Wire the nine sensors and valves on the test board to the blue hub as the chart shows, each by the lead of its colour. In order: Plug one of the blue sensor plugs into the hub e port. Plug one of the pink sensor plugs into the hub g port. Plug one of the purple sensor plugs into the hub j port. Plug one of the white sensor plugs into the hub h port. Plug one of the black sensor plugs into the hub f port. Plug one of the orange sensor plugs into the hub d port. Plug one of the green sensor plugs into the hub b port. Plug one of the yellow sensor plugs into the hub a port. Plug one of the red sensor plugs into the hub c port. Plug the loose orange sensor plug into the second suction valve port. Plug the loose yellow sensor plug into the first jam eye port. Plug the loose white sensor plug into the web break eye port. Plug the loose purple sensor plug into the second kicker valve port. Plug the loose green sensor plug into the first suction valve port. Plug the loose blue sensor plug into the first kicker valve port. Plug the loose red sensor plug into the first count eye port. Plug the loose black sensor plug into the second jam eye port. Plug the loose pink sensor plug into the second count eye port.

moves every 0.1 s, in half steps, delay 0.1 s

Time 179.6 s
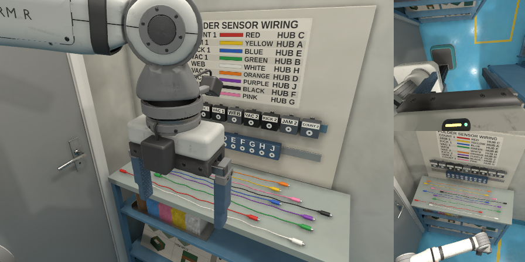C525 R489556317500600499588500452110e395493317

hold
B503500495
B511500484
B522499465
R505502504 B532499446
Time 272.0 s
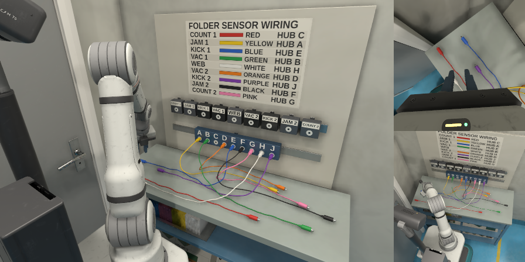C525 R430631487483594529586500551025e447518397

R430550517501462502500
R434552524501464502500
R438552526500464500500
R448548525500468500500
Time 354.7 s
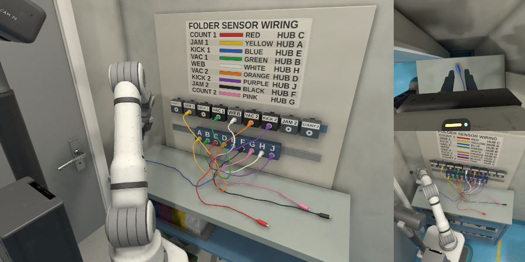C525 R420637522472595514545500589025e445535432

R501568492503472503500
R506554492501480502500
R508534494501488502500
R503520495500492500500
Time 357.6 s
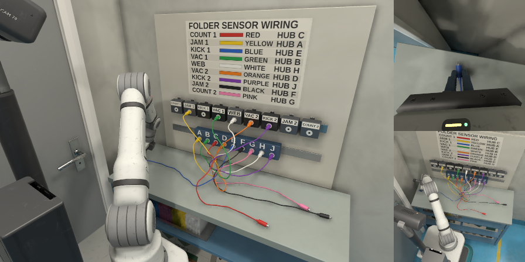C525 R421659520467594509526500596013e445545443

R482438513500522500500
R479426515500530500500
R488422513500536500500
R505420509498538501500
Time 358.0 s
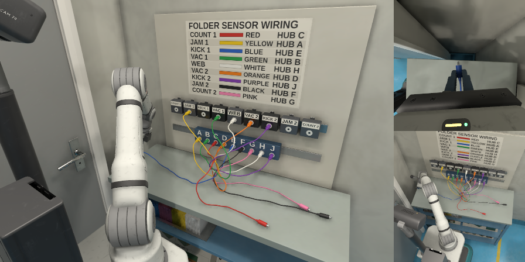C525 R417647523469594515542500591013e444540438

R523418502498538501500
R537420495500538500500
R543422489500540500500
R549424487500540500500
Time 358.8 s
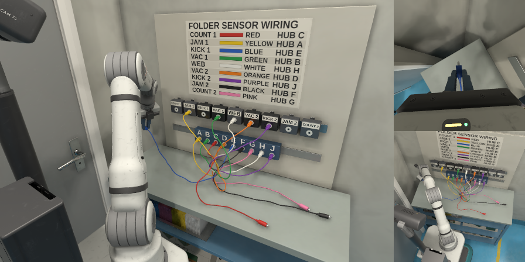C525 R433615521482594529584500554013e448526418

R561434482500540500500
R563436481500540500500
R565440481500538500500
R570446478500538500500
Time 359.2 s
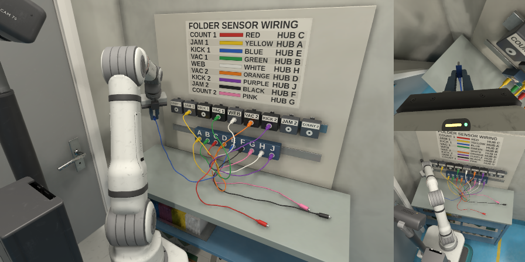C525 R446601517490594533596500528013e450522408

R574452477499540498500
R579458475499540498500
R582466476500538500500
R586476475500538500500
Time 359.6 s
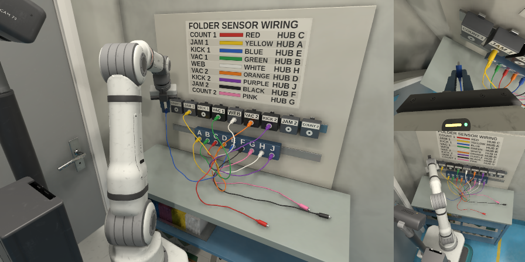C525 R462591512500594535600500501013e452519401

R586486475500540500500
R587498476500540500500
R587508479499538498500
R582520489499538498500
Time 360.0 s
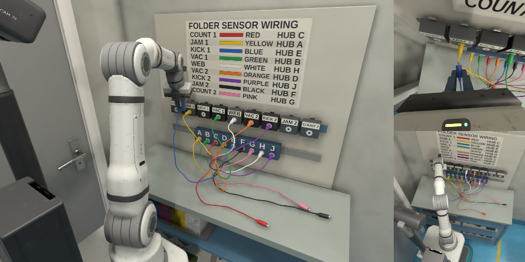C525 R480589507509594534596501473013e455518398

R573532496500534500500
R558538503500526500500
R541536508500518500500
R522528510499510498500
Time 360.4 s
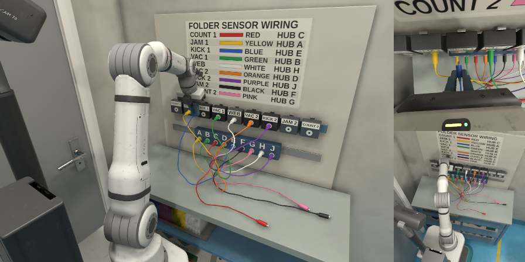C525 R494596507516594530588501453013e458519401

R511518507
R504508502500502500500
hold
hold
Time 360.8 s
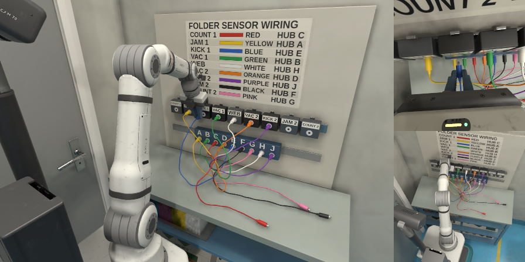C525 R496599508517594529586500449013e460520404

hold
R500498500
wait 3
R505500509
R510502515500498500500
R511502519
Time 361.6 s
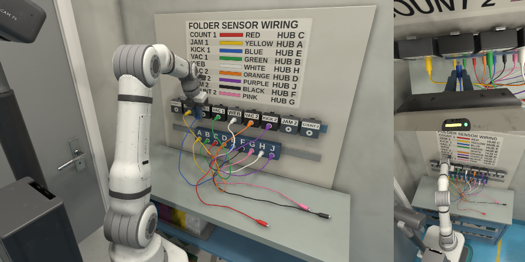C525 R496599509517594530586500449013e460521405

R510500515
R509498516
R510498518
R511498519
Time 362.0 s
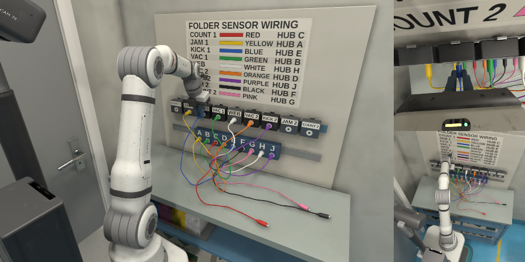C525 R498599512517594529587500450013e461522408

R512498521
R512500524
R511500519
hold
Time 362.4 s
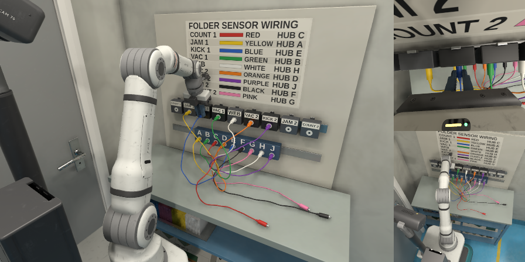C525 R499599513516595528587500450013e462523411

hold
R506500513
R504500507
R500500503
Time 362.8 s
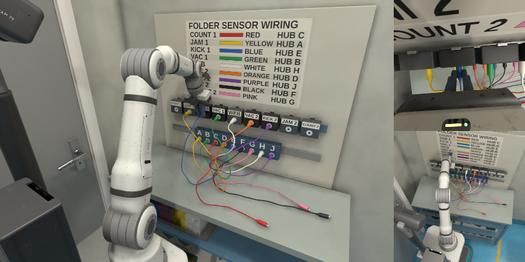C525 R499599513516595527587500450013e463523411

R500500500
R499500498
hold
hold
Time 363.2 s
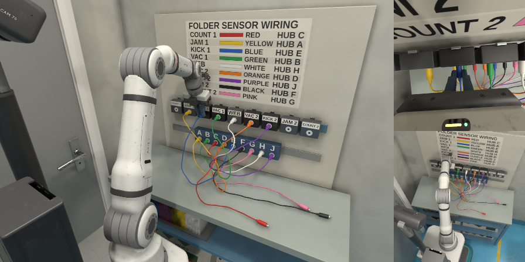C525 R499599513517594529587500450013e462523409

R499500498500500500511
hold
hold
hold
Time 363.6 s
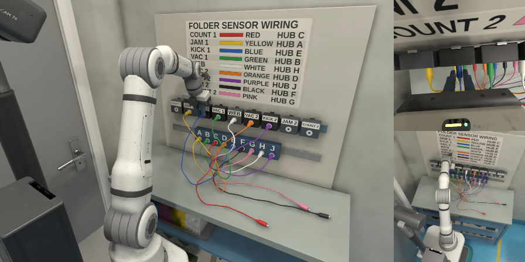C525 R499599513517594530587500450022e462523409

R500500500
hold
R499494496
R498486488500504500500
R500472469500510500500
R502462443500516500500
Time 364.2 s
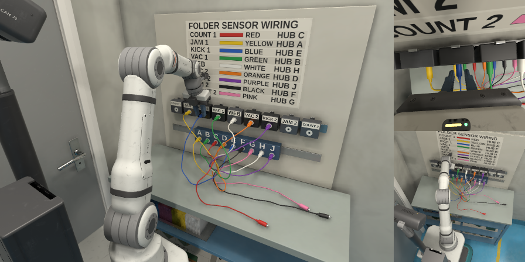C525 R499598512517594529586500449024e461522408

R505458420500524500500
R507466400500532500500
R509478390500536500500
R511488383500536500500
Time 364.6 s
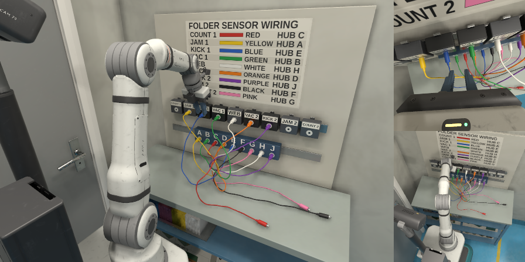C525 R500590497522594527577500436024e458518395

R513494382498536501500
R514500383498536501500
R517506384497536500500
R518510385499538498500
